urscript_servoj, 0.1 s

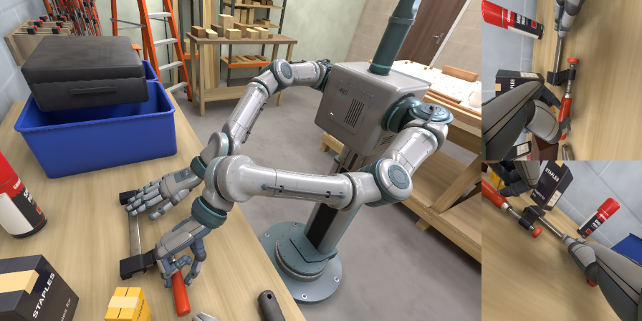R joints 102 -10 44 43 -83 -47 86, 754 63 -22, 22 0 -98, 98 -4 22, 27, tips 55 104 75, 27 141 91, 4 150 97, -18 142 92, -40 120 81. L joints 76 23 123 48 15 78 142, 777 261 20, 13 54 -83, -90 42 13, 1, tips 18 -37 119, 15 -74 123, 7 -32 72, -8 -28 66, -16 -31 57. Torso joints 786. Camera 802 469 470, -40 -68 -61, -89 44 9
servoj([1.7771, -0.1759, 0.7722, 0.7552, -1.4513, -0.8247, 1.4995]) # right
rq_move(182) # right
set_thumb([0.055, 0.104, 0.075]) # right
set_index([0.027, 0.141, 0.091]) # right
set_middle([0.004, 0.150, 0.097]) # right
set_ring([-0.018, 0.142, 0.092]) # right
set_little([-0.040, 0.120, 0.081]) # right
servoj([1.3249, 0.3953, 2.1473, 0.8410, 0.2636, 1.3690, 2.4723]) # left
rq_move(252) # left
set_thumb([0.018, -0.037, 0.119]) # left
set_index([0.015, -0.074, 0.123]) # left
set_middle([0.007, -0.032, 0.072]) # left
set_ring([-0.008, -0.028, 0.066]) # left
set_little([-0.016, -0.031, 0.057]) # left
set_torso([0.786])

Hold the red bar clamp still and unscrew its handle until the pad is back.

servoj([1.7603, -0.1769, 0.7891, 0.7316, -1.4219, -0.8373, 1.4608]) # right
rq_move(193) # right
set_thumb([0.055, 0.104, 0.074]) # right
set_middle([0.004, 0.141, 0.105]) # right
set_ring([-0.018, 0.143, 0.092]) # right
set_little([-0.039, 0.121, 0.081]) # right
servoj([1.1695, 0.5570, 2.1677, 1.1666, 0.1470, 1.2033, 2.7518]) # left
rq_move(255) # left
set_thumb([0.018, -0.038, 0.119]) # left
set_index([0.016, -0.070, 0.123]) # left
set_little([-0.016, -0.031, 0.058]) # left
